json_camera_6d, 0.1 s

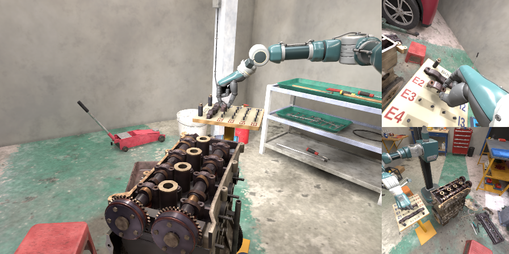R 136 -89 1051, -6 95 30, -94 -15 30, 3, tips 15 34 124, 16 59 125, 6 45 63, -11 43 56, -22 42 51. Base. Camera 1102, 1 -93 -37
{"arm": {"position": [0.136, -0.089, 1.051], "rotation": [-0.327, 0.270, -0.906, -0.943, -0.151, 0.296], "gripper": 0.003, "thumb": [0.015, 0.034, 0.124], "index": [0.016, 0.059, 0.125], "middle": [0.006, 0.045, 0.063], "ring": [-0.011, 0.043, 0.056], "little": [-0.022, 0.042, 0.051]}, "base": [0.000, 0.000, 0.000]}

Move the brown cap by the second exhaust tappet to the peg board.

{"arm": {"position": [0.135, -0.088, 1.051], "rotation": [-0.336, 0.276, -0.901, -0.940, -0.151, 0.304], "gripper": 0.000, "thumb": [0.018, 0.058, 0.114], "index": [0.020, 0.036, 0.115], "middle": [0.006, 0.045, 0.063], "ring": [-0.011, 0.043, 0.056], "little": [-0.021, 0.041, 0.051]}, "base": [0.000, 0.000, 0.000]}
